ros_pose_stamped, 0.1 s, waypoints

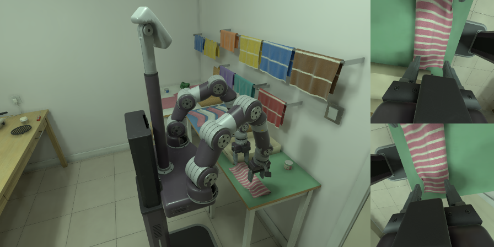R 402 -76 87, 1 14 -99, 100 0 1, 60. L 395 66 87, -1 -14 -99, -100 0 1, 60. Base. Camera -153 -785 927, 23 83 -50, 95 -29 -6
right_pose: {position: {x: 0.4022, y: -0.0764, z: 0.0870}, orientation: {x: -0.705, y: -0.706, z: -0.056, w: 0.045}}
right_gripper: {position: 0.0601}
left_pose: {position: {x: 0.3950, y: 0.0661, z: 0.0869}, orientation: {x: 0.705, y: -0.706, z: 0.046, w: 0.050}}
left_gripper: {position: 0.0595}
base: {forward: 0.0000, left: 0.0000, turn_left: 0.000}

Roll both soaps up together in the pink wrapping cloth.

right_pose: {position: {x: 0.4031, y: -0.0764, z: 0.0862}, orientation: {x: -0.706, y: -0.705, z: -0.053, w: 0.043}}
right_gripper: {position: 0.0631}
left_pose: {position: {x: 0.3958, y: 0.0662, z: 0.0871}, orientation: {x: 0.706, y: -0.706, z: 0.044, w: 0.049}}
left_gripper: {position: 0.0625}
base: {forward: 0.0005, left: 0.0010, turn_left: -0.001}
